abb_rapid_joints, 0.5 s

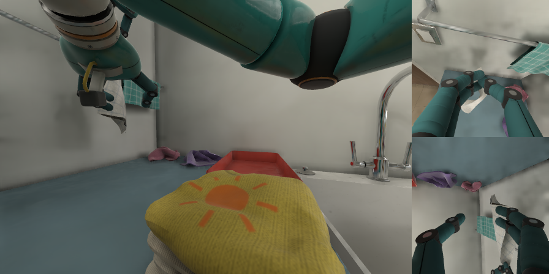R joints 110 18 -66 110 23 -104 -3, 501 150 218, 91 21 -36, -23 97 -1, 54, tips 0 -36 146, 12 35 147, -12 35 147. L joints 146 -9 94 58 -125 -84 133, 616 261 422, 36 65 -66, 92 -37 14, 0, tips 0 4 145, 12 -1 145, -12 -2 147. Torso joints 432. Base. Head -3 3. Camera 194 -5 156, 100 -5 -5, -5 -100 0
T_ROB_R: MoveAbsJ [110.0,18.2,-66.3,110.2,22.7,-104.0,-2.9], vmax, fine, tool0;
T_ROB_R: g_MoveTo 54.1;
T_ROB_R: Set_thumb [0.0,-36.3,145.7];
T_ROB_R: Set_index [11.5,34.9,146.8];
T_ROB_R: Set_middle [-11.5,35.0,146.5];
T_ROB_L: MoveAbsJ [145.7,-9.2,94.3,57.9,-124.6,-84.5,132.8], vmax, fine, tool0;
T_ROB_L: g_MoveTo 0.0;
T_ROB_L: Set_thumb [0.0,3.9,145.1];
T_ROB_L: Set_index [11.5,-1.2,145.0];
T_ROB_L: Set_middle [-11.5,-2.0,147.1];
Set_torso [432.1];
Set_base [0.0,0.0,0.0];
Set_head [-2.9,2.8];

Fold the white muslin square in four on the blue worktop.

T_ROB_R: MoveAbsJ [115.6,6.7,-69.5,94.2,19.0,-106.8,0.8], vmax, fine, tool0;
T_ROB_R: g_MoveTo 54.5;
T_ROB_R: Set_thumb [0.0,-36.2,145.8];
T_ROB_R: Set_index [11.5,35.3,146.8];
T_ROB_R: Set_middle [-11.5,36.0,146.6];
T_ROB_L: MoveAbsJ [144.4,-2.5,92.3,43.9,-126.8,-93.3,143.6], vmax, fine, tool0;
T_ROB_L: Set_thumb [0.0,-24.0,126.3];
T_ROB_L: Set_index [11.5,20.2,132.4];
T_ROB_L: Set_middle [-11.5,21.6,132.2];
Set_head [-2.8,2.9];
